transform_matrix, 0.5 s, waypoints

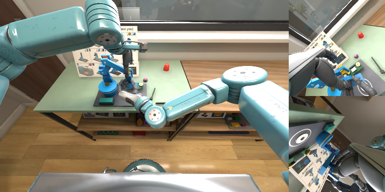R 498 76 944, 100 6 -4, -6 100 0, 11, tips 15 32 124, 23 56 125, 6 61 126. L 529 74 1005, 1 0 -100, -100 -1 -1, 75, tips 15 -2 124, 24 -92 126, 7 -92 126. Base. Camera 175 0 1274, 59 0 -80, 1 -100 0
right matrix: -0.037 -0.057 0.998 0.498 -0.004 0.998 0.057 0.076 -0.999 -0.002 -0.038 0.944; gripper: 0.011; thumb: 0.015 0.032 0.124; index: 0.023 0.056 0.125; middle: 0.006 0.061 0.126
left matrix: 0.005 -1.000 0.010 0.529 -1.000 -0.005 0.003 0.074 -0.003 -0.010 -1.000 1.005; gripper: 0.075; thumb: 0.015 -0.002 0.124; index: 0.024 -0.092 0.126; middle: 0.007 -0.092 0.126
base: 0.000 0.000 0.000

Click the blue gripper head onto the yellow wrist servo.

right matrix: -0.028 -0.074 0.997 0.498 -0.048 0.996 0.073 0.074 -0.998 -0.046 -0.032 0.944; gripper: 0.000; thumb: 0.015 0.050 0.118; index: 0.022 0.053 0.123; middle: 0.005 0.047 0.119
left matrix: 0.005 -1.000 0.010 0.529 -1.000 -0.005 0.004 0.074 -0.003 -0.010 -1.000 1.005; thumb: 0.016 -0.002 0.124
